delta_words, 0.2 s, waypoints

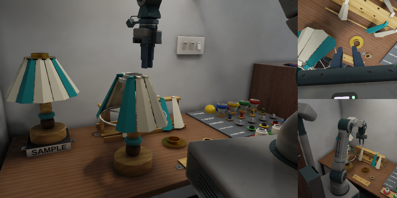R -4 75 744, -1 100 0, 58 1 82, 22. Base. Camera 1157, 1 26 96, 100 -2 0

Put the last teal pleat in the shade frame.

R right 22 down 26 away 49 cw 9 B500500500
